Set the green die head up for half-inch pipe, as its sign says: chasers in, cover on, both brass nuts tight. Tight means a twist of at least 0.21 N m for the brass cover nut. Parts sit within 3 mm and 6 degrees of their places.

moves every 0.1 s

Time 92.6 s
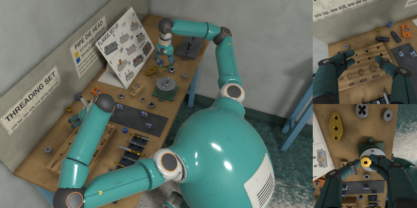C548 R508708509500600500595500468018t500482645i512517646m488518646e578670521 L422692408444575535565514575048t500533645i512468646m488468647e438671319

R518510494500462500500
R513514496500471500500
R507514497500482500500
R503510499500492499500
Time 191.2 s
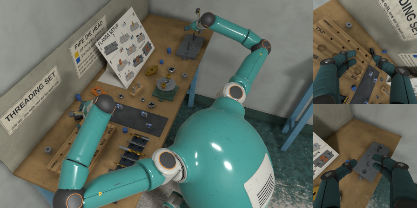C548 R548692576482564574597499525037t500473645i512526646m488526646e626679509 L422692408443574536485448584040t500529645i512472646m488472647e437672319

hold
hold
hold
hold
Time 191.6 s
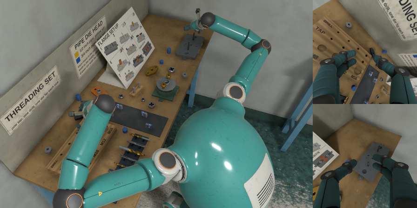C548 R548692576482564574597499525037t500473645i512526646m488526646e626679509 L422692408443574536485448584040t500529645i512472646m488472647e437672319

done
